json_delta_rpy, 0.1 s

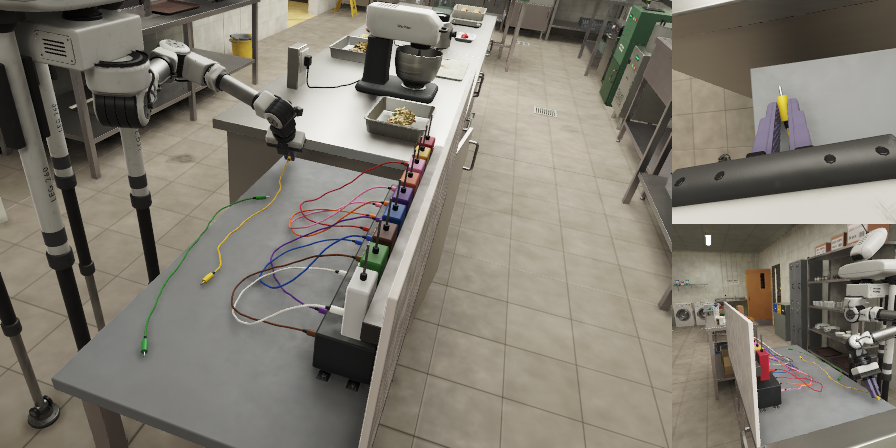R 474 440 35, -7 56 -83, 99 10 -2, 10. Base. Camera 1002 -885 717, -22 81 -55, 95 31 9

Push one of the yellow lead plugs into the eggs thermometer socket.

{"arm": {"position": {"x": 10.8, "y": -9.6, "z": 10.8}, "rotation": {"roll": 0.0, "pitch": 0.0, "yaw": -3.6}, "grip": 0.00}}
